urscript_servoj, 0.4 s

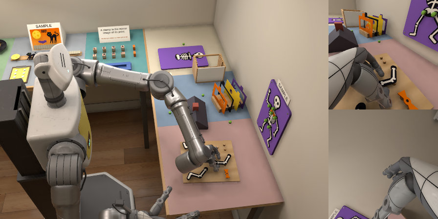R joints -9 26 54 144 -122 60 -92, 434 -405 294, 84 54 3, 54 -84 0, 104, tips 9 -10 133, 25 112 135, 7 113 135, -11 113 131. L joints 93 2 -94 64 -130 93 -9, 679 -127 23, 62 -18 -77, -31 -95 -2, 17, tips 16 -25 122, 18 -70 124, 7 -47 80, -11 -44 71. Torso joints 633. Base. Camera 303 -826 1233, 12 65 -75, 98 -18 0
servoj([-0.1540, 0.4578, 0.9453, 2.5178, -2.1225, 1.0489, -1.6133]) # right
rq_move(0) # right
set_thumb([0.009, -0.010, 0.133]) # right
set_index([0.025, 0.112, 0.135]) # right
set_middle([0.007, 0.113, 0.135]) # right
set_ring([-0.011, 0.113, 0.131]) # right
servoj([1.6315, 0.0408, -1.6469, 1.1136, -2.2689, 1.6196, -0.1507]) # left
rq_move(212) # left
set_thumb([0.016, -0.025, 0.122]) # left
set_index([0.018, -0.070, 0.124]) # left
set_middle([0.007, -0.047, 0.080]) # left
set_ring([-0.011, -0.044, 0.071]) # left
set_torso([0.633])
set_base([0.000, 0.000, 0.0000])

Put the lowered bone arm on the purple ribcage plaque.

servoj([1.6266, 0.0367, -1.6502, 1.1098, -2.2724, 1.6162, -0.1479]) # left
rq_move(235) # left
set_thumb([0.017, -0.031, 0.122]) # left
set_index([0.019, -0.062, 0.124]) # left
set_ring([-0.011, -0.043, 0.071]) # left
set_base([0.000, 0.000, -0.0002])
